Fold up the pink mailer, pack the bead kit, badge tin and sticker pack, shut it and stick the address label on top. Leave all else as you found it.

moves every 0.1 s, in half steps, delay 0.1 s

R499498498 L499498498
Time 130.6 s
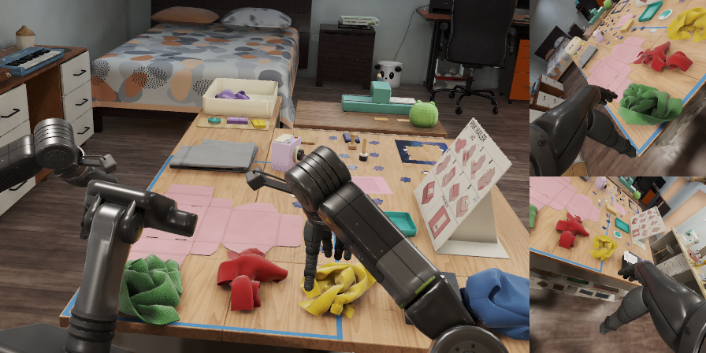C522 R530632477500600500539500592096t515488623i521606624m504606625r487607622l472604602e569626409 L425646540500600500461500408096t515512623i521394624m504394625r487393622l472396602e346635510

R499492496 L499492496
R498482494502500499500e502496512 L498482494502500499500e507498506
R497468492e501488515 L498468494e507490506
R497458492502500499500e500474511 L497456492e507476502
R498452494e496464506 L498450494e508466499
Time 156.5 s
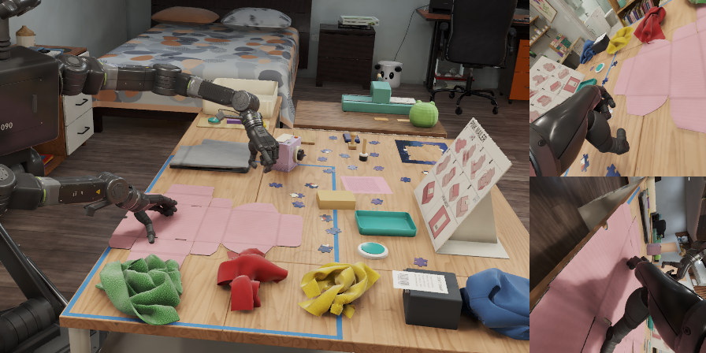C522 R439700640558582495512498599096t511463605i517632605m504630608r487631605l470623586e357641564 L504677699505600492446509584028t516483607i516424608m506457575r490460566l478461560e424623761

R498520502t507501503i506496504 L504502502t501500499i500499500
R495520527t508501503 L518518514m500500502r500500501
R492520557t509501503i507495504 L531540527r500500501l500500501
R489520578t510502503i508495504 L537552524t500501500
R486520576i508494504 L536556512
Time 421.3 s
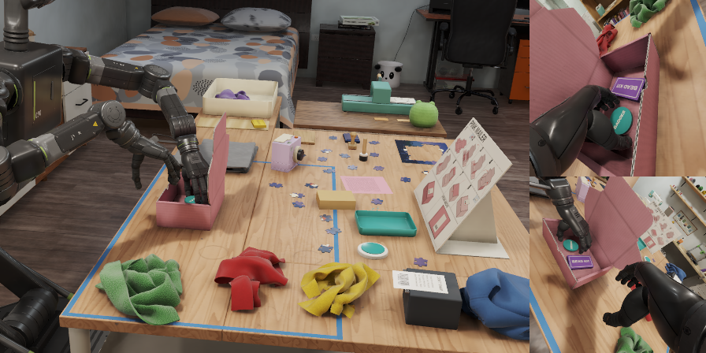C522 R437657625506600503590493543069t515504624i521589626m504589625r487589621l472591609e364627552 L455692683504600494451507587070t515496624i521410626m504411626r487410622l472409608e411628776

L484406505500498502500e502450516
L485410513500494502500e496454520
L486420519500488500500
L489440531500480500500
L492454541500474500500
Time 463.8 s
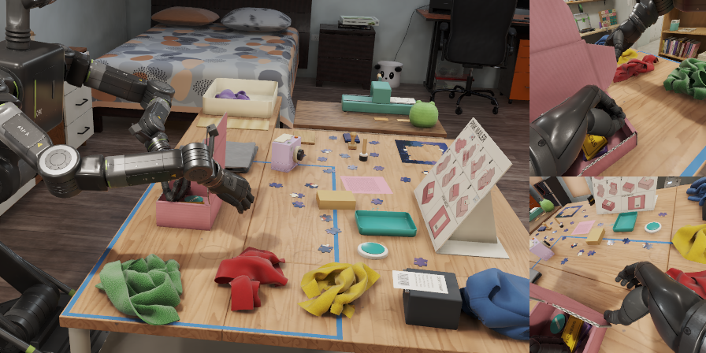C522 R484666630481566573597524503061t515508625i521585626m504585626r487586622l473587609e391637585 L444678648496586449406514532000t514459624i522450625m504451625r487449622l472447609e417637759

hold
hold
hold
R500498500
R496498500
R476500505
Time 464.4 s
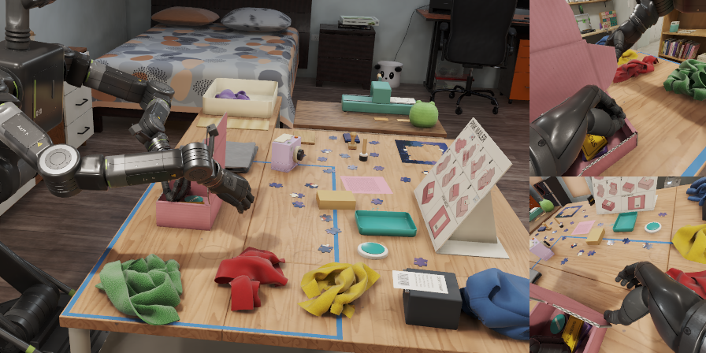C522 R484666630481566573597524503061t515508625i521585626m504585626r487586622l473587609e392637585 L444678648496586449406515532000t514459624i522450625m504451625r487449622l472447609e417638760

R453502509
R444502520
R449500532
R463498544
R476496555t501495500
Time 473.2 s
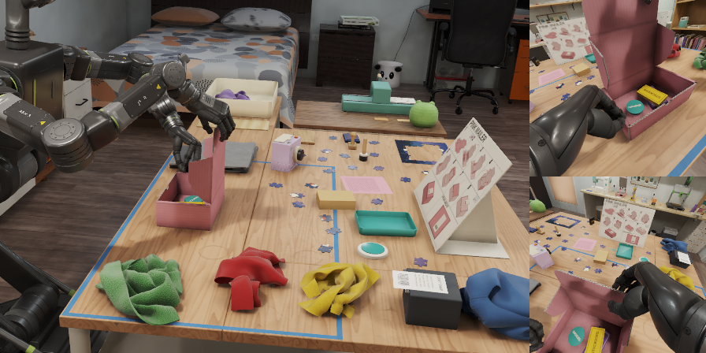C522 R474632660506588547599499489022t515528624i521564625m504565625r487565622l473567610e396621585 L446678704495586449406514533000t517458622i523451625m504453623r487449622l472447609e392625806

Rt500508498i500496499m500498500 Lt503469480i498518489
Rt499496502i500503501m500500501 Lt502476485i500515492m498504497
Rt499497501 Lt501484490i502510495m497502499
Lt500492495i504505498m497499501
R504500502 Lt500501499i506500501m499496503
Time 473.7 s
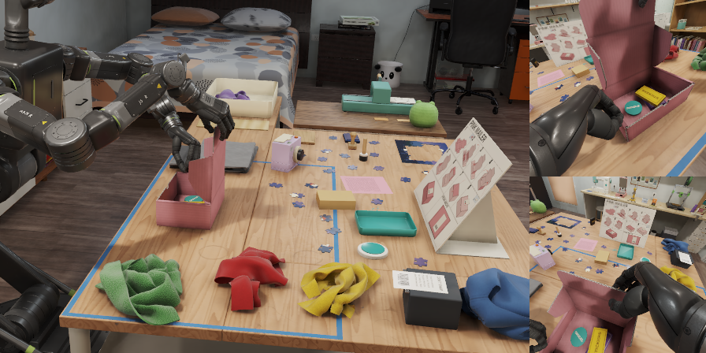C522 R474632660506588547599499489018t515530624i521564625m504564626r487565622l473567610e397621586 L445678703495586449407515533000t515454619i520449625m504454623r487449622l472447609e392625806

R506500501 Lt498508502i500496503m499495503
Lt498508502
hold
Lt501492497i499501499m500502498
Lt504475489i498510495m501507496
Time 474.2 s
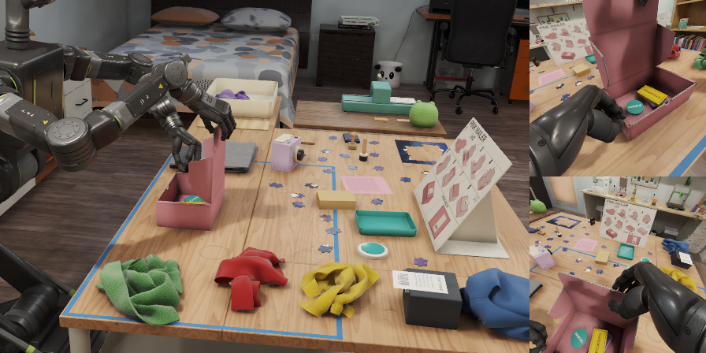C522 R475632660506588547599499489020t515529624i521564625m504564626r487565622l473567610e398621587 L446678703495586449407515532000t513462621i523451625m503449626r487449622l472447609e392625806

Rt500504500i500496500m500495500r500496500l500495500 Lt506464481i497517490m502511494
Rt500505500i500495500m500494500r500495500l500494500 Lt504474487i498514493m501508496
Rt500505500i500495500m500494500r500494500l500494500 Lt503486493i498509496m501506497
Rt500505500i500495500m500494500r500494500l500494500 Lt502495497i502506498m501504498
R502500500t500504500i500495500m500494500r500494500l500494500 Lt503502500i505501501m502502499
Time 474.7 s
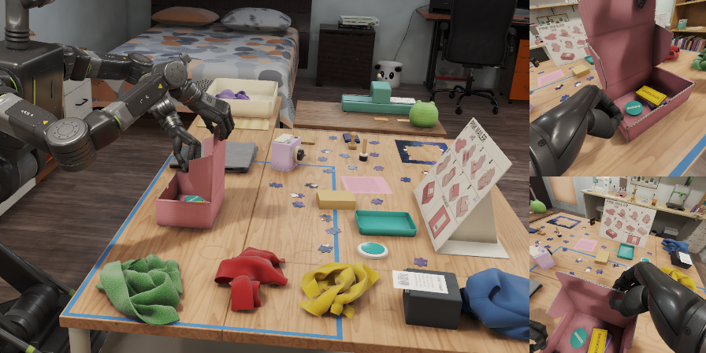C522 R474632660506588547599499489009t515534624i521559625m504558626r487560622l473561610e398621587 L446678703496586449407515533000t512451618i520450624m502450625r487449622l472447609e392625806

Rt500504500i500495500m500494500r500494500l500494500 Lt500511503i501496502m501500500
Rt500505500i500494500m500495499r500494500l500495499 Lm501500500
Rt500503500i500495500 Lt499508502
Rt501511496i500495498m500496498r500495500l500495500
Rt503526487i499488493m501492495r501495498 Lt500500499i500497501m500501500
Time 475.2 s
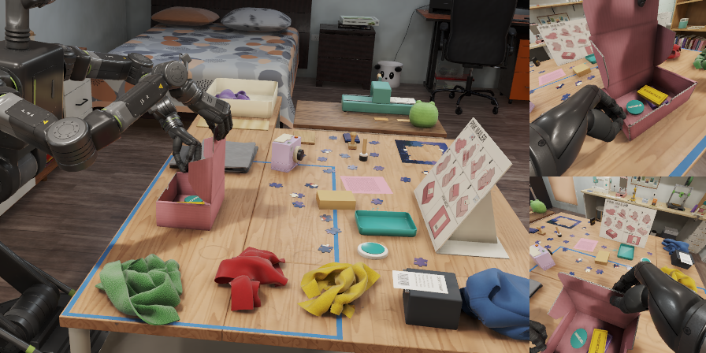C522 R475632660506588547599499489000t515537625i521553626m504552626r487552622l472553609e398621587 L446678704496586449407515532000t513460620i523451625m504450625r487449622l472447609e392625806

Rt506539477i498482489m501489493r501493497 Lt502483494i499506498m501505498
Rt506539477i498482490r502492496l501497499 Lt505469485i498514493m501509495
Ri498481491m501489494r501493497l502496498 Lt505468483i497516491m501510494
Ri497482491 L498522502t504478489i499512494m501508496
Rt505537478i497481490 Lt504486493i505508497m501505497
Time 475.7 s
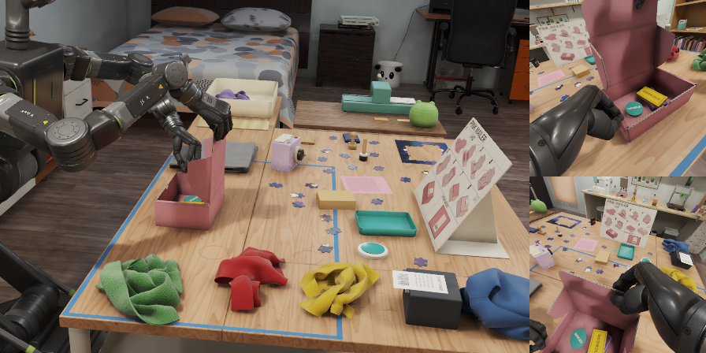C522 R475632660506588547599499489000t516540624i522552625m505551625r487550622l472550609e398621587 L446678703496586449407515533000t511454619i518451624m502450625r487449622l472447609e392625806

Rl501498499 Lt503496497i502502500m502504498
Lt499506501i498494502m500502499
Lt500499500i497500501m501504499
Lt503484492i497509495m501508496
R498500500500500496500r502493497 Lt505474486i497516491m501511494
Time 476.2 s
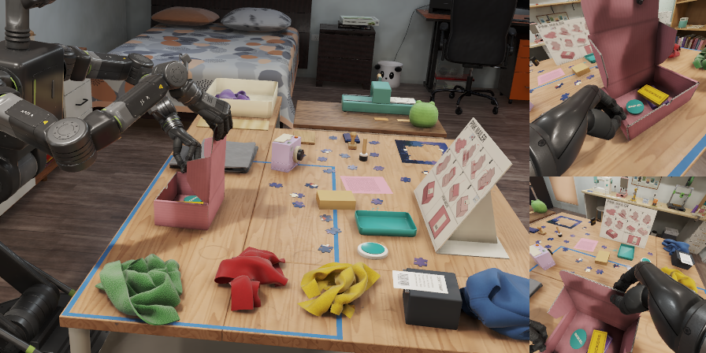C522 R475632660506588547599499490000t516540624i521552625m506551625r487550622l472550609e398621586 L446679703495586449407514533000t514451618i523452625m503450625r487449622l472447609e392625805

R492500501498500482500 Li496517491
R484502500497502470500 Lt505480489
R480504502496502464500
R480504504496502462500 Li498517491
R482506504496500462500t504536479i498479489l502499500
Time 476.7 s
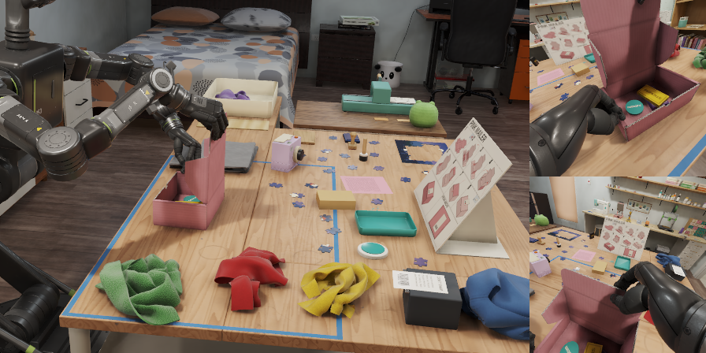C522 R472632660525586544597477490000t516541623i521553625m506551625r487549622l473549609e393625582 L446679703495586449407514533000t513442616i521453624m502453624r487449622l472447609e392625805

R482508504496500462500 Li498518491
R484510504496500464500 Lt507482490
R486512504498500464500t503535480i498477488m498489494
R489516505498500462500e469546493 Lt507482489
R493520505496502462500
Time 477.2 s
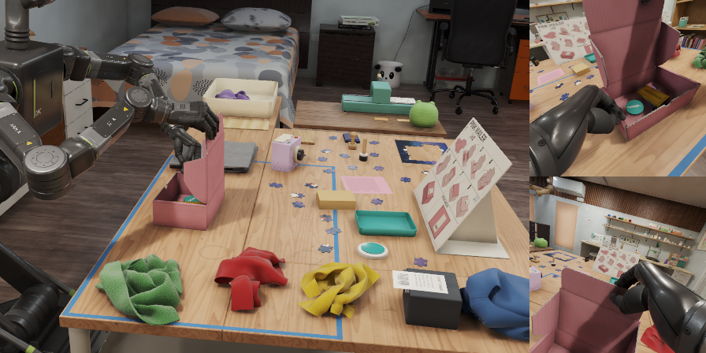C522 R469633660553574542583446491000t517542623i521555625m503551625r488548621l474549609e386635578 L446679703495586449407514533000t513441616i521453624m502453624r487449622l472447609e392625805

R494524503496502464500t503534481m503491496l500498499 Li497519490
R498530502496502464500
R502536502496502464500t502533481i499474487l500498499
R504542504496502464500m501489494r501494497
R506546503498502464500t504534480i499476489m501488493r501495497l500498499
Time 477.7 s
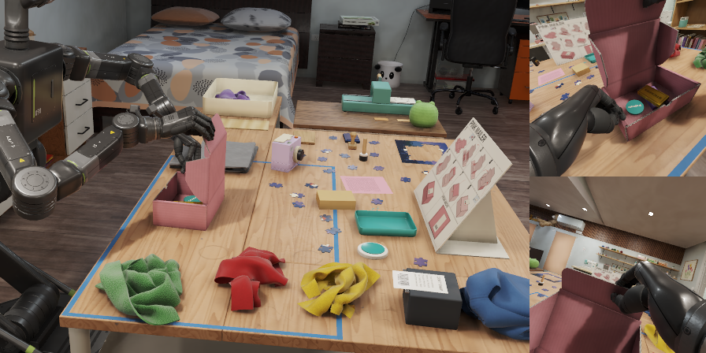C522 R467635661575553539560420494000t517543622i521556626m504552626r487549622l473550609e377648578 L446679703495586449406514533000t513441616i522453624m503453624r487449622l472447609e392625805

R508550503498500464500e452584542
R510552503498500466500e446590556
R510554503498502466500e440598577
R510552503499502472500e448582576
R510550501498502478500e470548552
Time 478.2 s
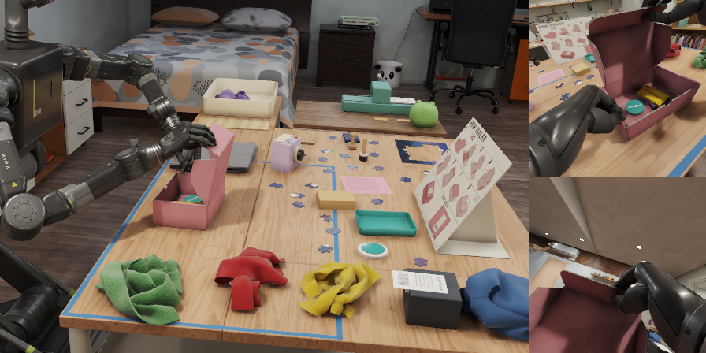C522 R469641660589525538529404497000t516542623i521554625m506553626r487552623l473552610e365669589 L446679703495586449406514533000t513441616i522453624m503453624r487449622l472447609e392625805

R508540503500500484500t505536478i498480490m499487493r502492496l501496499e489520523
Re497508510
Ri498482491
R504516504502498504500
hold
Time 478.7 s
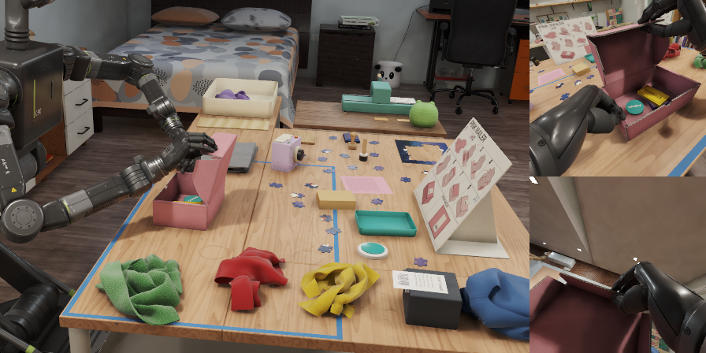C522 R469645660592515537517401499000t515541624i522552625m503553626r487554623l472553610e361675595 L446679703495586449406514533000t513441616i522453624m503453624r487449622l472447609e392625805

hold
R504514504505500506500
hold
hold
hold
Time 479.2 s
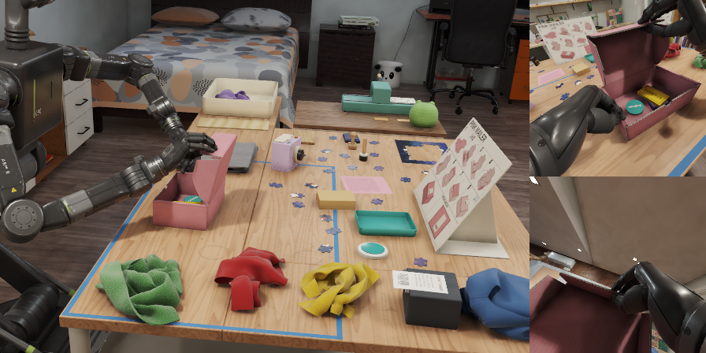C522 R469645660592515537517401499000t515541624i522552625m503553626r487554623l472552610e361675595 L446679703495586449406514533000t513441616i522453624m503453624r487449622l472447609e392625805

R502506502504498514500t503523490i498490496m501492497r501495498l500497499
R500496502506500521500t500502500i500499500m500499500r500499500l500499500e486518522
R496488502507498523500t500499500i500501500m500501500r500501500l500501500
R494482503507498525500t500499500i501502500m500502500r500502500l500502500
R492476501505500530500t501499499i500502499m500502499r500502500l501501499
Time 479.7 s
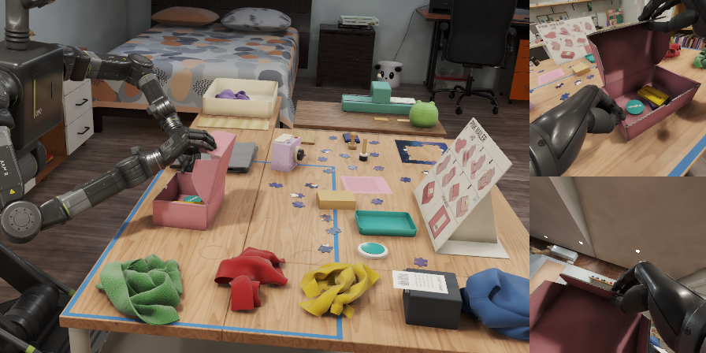C522 R468643661589525538528404497001t515538624i522553625m503555627r487555623l472553610e360676596 L446679703495586449406514533000t513441616i522453624m503453624r487449622l472447609e392625805

R486476498504500532500t501498499i500502499m500503499r500503500l501501499
R477476491503500528500t500492500i500508500m500509499r500508499l499511499
R468472487502500522500t500487500i499514500m501513499r500514499l500513500
R466470488500502518500t500483501i499517501m501516500r501517499l499516500
R471470489498504518500t500483500i499516500m501515500r501511500l500517500
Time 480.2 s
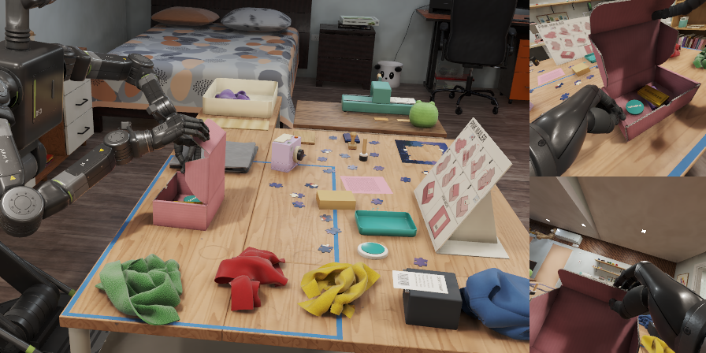C522 R462637659581544538550413494021t515529624i522565625m503566625r487566622l473565609e367662581 L446679703495586449406514533000t513441616i522453624m503453624r487449622l472447609e392625805

R481468494496508521500t500489500r500510500e532450478
R490466501493510525500l500509500
R501468508491512531500i500502500
R508468513490514535500
R512472515490514535500
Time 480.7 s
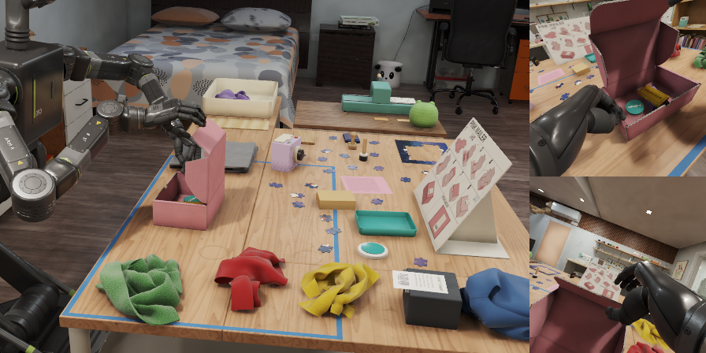C522 R458630658572563529567426493047t515515624i521578625m504578625r487579622l473581610e376650578 L446679703495586449406514533000t513441616i522453624m503453624r487449622l472447609e392625805

R518474516488512536500
R524478515488512536500
R530480517488510536500
R536484518486510536500
R542486517486508536500e555438556
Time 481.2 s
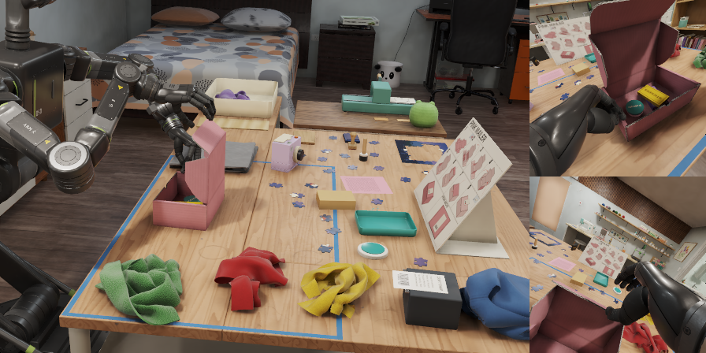C522 R463625662550585514587451492048t515515624i521578625m504578625r487579622l473581610e395637590 L446679703495586449406514533000t513441616i522453624m503453624r487449622l472447609e392625805

R544490517486508536500
R544494517488508536500
R538498516490506535500
R532504515492504537500e526452553
R525510511496502537500e518446538
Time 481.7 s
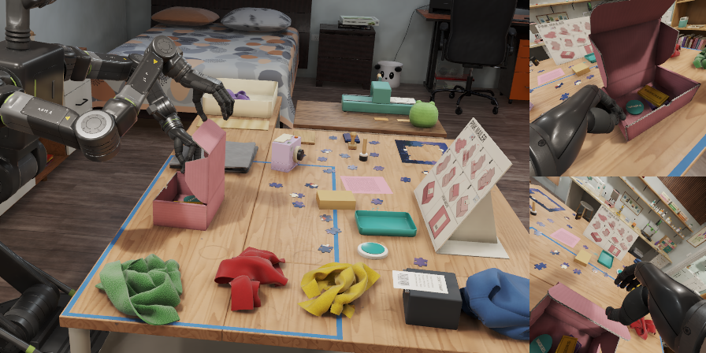C522 R473624666519598501598481490048t515515624i521578625m504578625r487579622l473581610e407622606 L446679703495586449406514533000t513441616i522453624m503453624r487449622l472447609e392625805

R521516508500502536500e513442527
R514522502502502538500e508446521
R510522501504500534500e506458519
R504512502504500520500e503476512
hold
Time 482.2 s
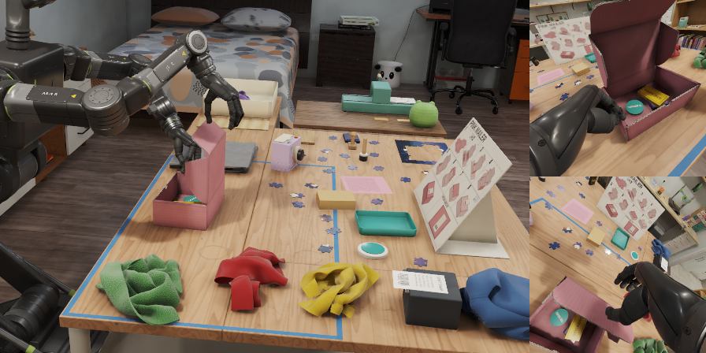C522 R476629668486599501599514490048t515515624i521578625m504578625r487579622l473581610e411608614 L446679703495586449407514533000t513441616i522453624m503453624r487449622l472447609e392625805

hold
R500498498500500498500
L500510504t506484490i497517491m502506496
L501500506t504498498i498507496m501499499r500495500l499494501
L501490508504496502500t502520506i499490501m501484503r500489500l499489501
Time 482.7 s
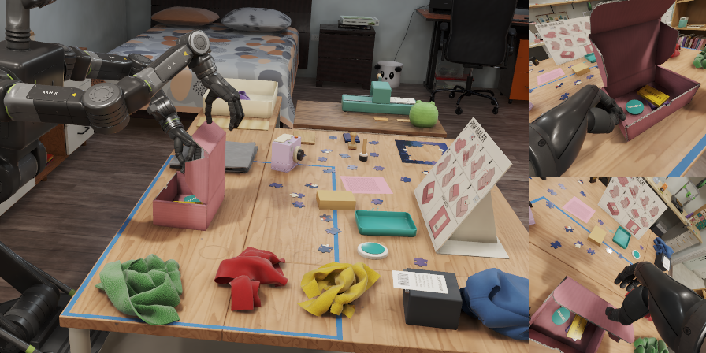C522 R476629669486599502598514489048t515515624i521578625m504578625r487579622l473581610e411607614 L446679703495586449406514533000t513441616i522453624m503453623r487449622l472447609e392625805

L503482506502492504500t502532508i501478502m501479503r500487500l500486500
L504478502503488506500t502533509i500482502r500487500
R496496496 L506482497503484510500i500484502m500487501r500491500l501492499e513488492
L507488495505482511500i499489501m501493500
L509492493505478511500
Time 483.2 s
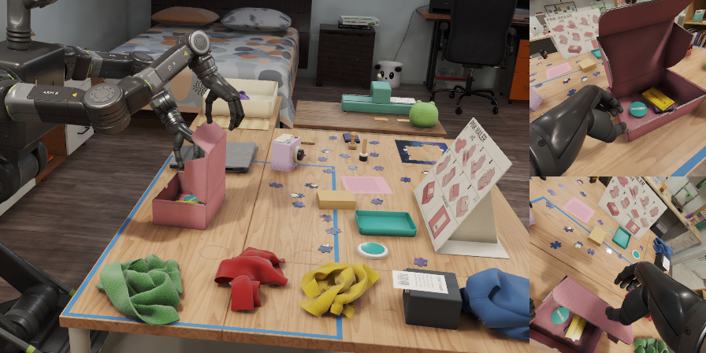C522 R476629669486599502598514489048t515515624i521578625m504578625r487579622l473581610e411607614 L447676704495587451403507523023t515472624i522434625m503434625r487432622l472431609e393623805

L509494493506476513500t500502500
L509496493506474513500i500499500m500499500
L509494495505476511500
L506496495503486508500
hold
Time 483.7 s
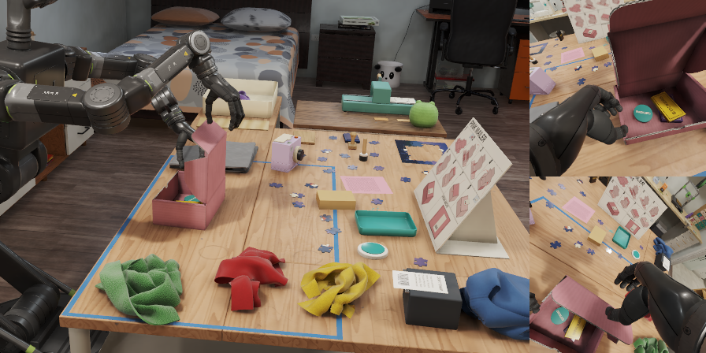C522 R476629668486599502598514489048t515515624i521578625m504578625r487579622l473581610e411607614 L450675703495588454400496503028t515475625i521432625m504432625r487431622l472429609e399623800

L498498498
hold
R496500498 L498500500
R494508499500504500500 L500506502500502500500
R492516499500508500500 L502514504
R490520501500508500500 L502518502500502500500
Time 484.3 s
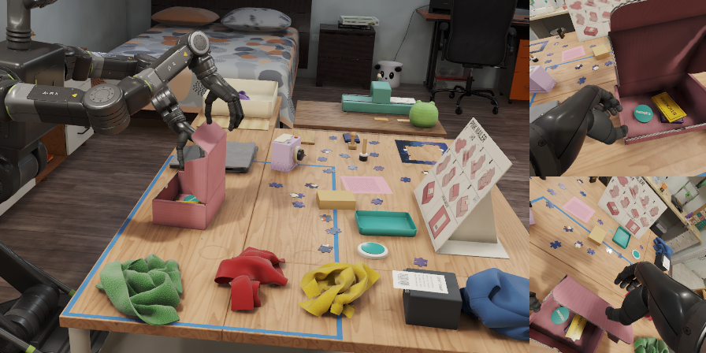C522 R476630669486599502598514488048t515515624i521578625m504578625r487579622l473581610e411608614 L451675703494588454400495503028t515475625i521432625m504431625r487431622l472429609e399624800

R490516501500508500500 L500518500
L498520498
L496524498t498499500
R500500498 L496524496
Lt496499500
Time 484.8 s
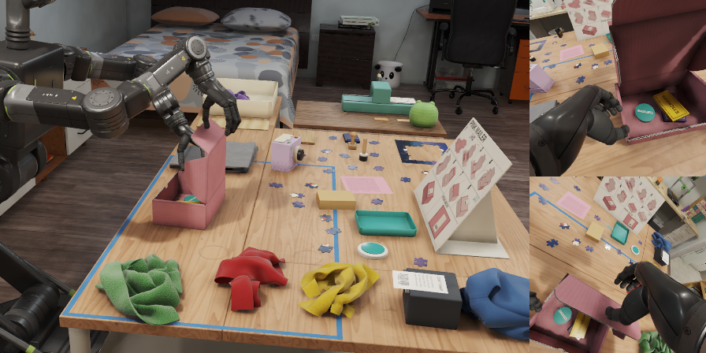C522 R474633669487599502598514483048t515515624i521578625m504578625r487579622l473581610e410610614 L451677704494588453400495504029t518476624i521432625m504431625r487431622l472429609e399625800

R502500498 Lt495499500
hold
R498504498 Lt496496500i500501500m500501500
R490524499500500496500 Lt497491498i500504499m500502499
R482544500499500492500 Lt498486497i500506499m500503499
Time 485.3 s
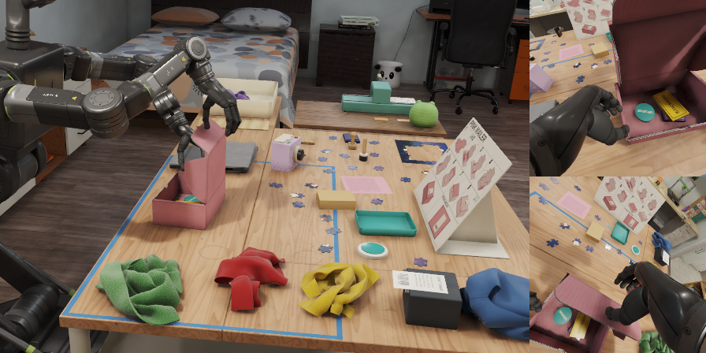C522 R474634669486599502598514483048t515515624i521578625m504578625r487579622l473581610e410611614 L451678704493588453400494504029t518476624i521432625m504432625r487431622l472429609e399625800

R474554503499500490500 Lt498487497
R466552504499500488500 Lt498489498i500502500
R458548505496500484500t500501501 Lt497494499
R451546508496500478500 Lt496499500i500499500m500499500
R447544508495500474500 Lt496501501i500498501
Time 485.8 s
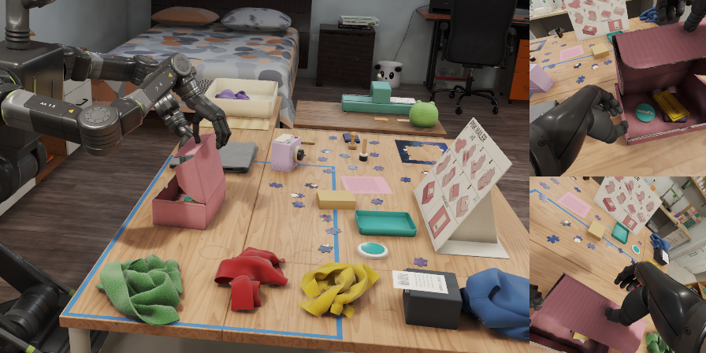C522 R467645670497600501598503483050t515513624i521578625m504578625r487579622l473581610e408620607 L451678704494588453400495504018t520468623i521437624m504434624r487431622l472429609e399625800

R448546506495500470500t500505500e483532474 Lt496503501i500497501m500498501
R452546503492500469500t500508500
R456546503492500467500t501509500 Lt495505501i500497501
R462544502492500465500t500511500
R468540502494500468500t501512500
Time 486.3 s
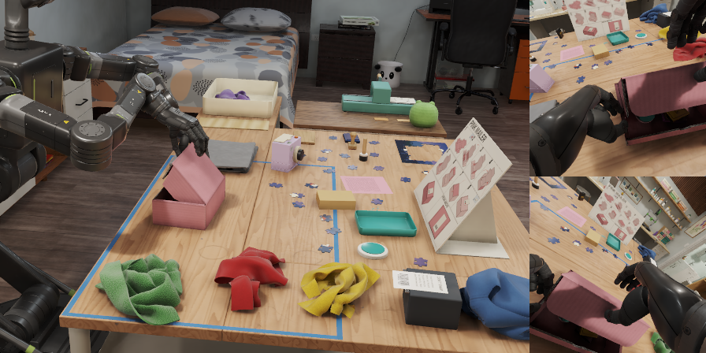C522 R453654673523597496596477484053t515510624i521578625m504578625r487579622l473581610e404628602 L451678704495588453400496504018t520468623i521436624m504432625r487431622l472429609e398625800

R484526500498500480500t500512500 Lt495506501i500496501
Lm500499500
hold
Rt502506499 L496520498
R506506497498502498500
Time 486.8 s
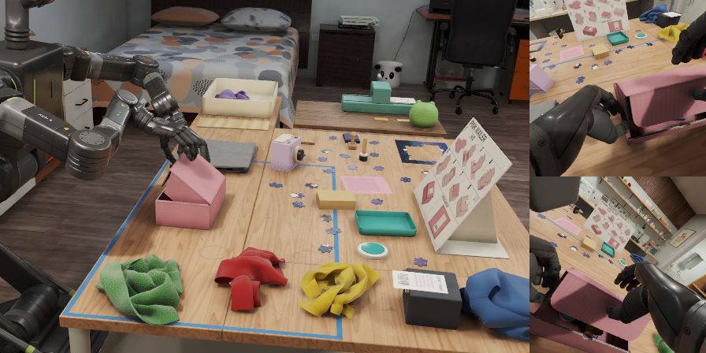C522 R449658674537593495592463485045t514517625i521578625m504578625r487579622l473581610e402633601 L451678704495588453400496503020t520469622i521436624m504432625r487431622l472429609e399625800

R502514498497502490500t503505499 Lt495503501i500497501m500501500
R498522498498500484500t503503500 Lt495502501
R496526498498500480500e496514498
R496524498498500482500t503502500 Lt495503501
R502516498499500488500t503502500 Lt495504501
